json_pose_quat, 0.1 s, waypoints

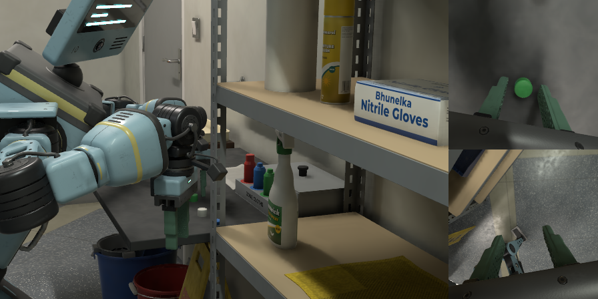R 342 -428 135, 1 -1 -100, -42 -91 0, 55. L 467 230 22, 1 -22 -98, -100 0 -1, 44. Base. Camera 197 -1641 576, 18 96 -22, 98 -19 1
{"right": {"position": [0.342, -0.428, 0.135], "rotation": [0.002, 0.976, -0.216, 0.004], "gripper": 0.055}, "left": {"position": [0.467, 0.230, 0.022], "rotation": [0.077, 0.702, -0.703, 0.081], "gripper": 0.044}, "base": [0.000, 0.000, 0.000]}

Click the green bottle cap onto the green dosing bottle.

{"right": {"position": [0.343, -0.428, 0.135]}, "left": {"position": [0.467, 0.230, 0.018], "rotation": [0.084, 0.703, -0.701, 0.085], "gripper": 0.040}}
